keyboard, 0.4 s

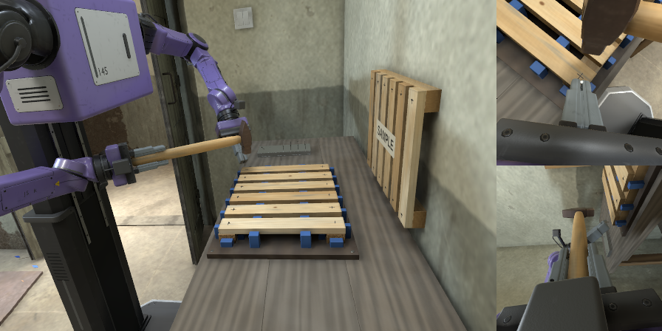R -243 244 748, 92 0 39, 5 99 -12, 25. L -49 320 879, 24 77 -59, -93 0 -38, 1. Base. Camera 1193, -4 36 93, 100 10 0

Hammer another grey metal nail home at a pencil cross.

R> x25 L> d6 f5 s15 i5 j2 z2
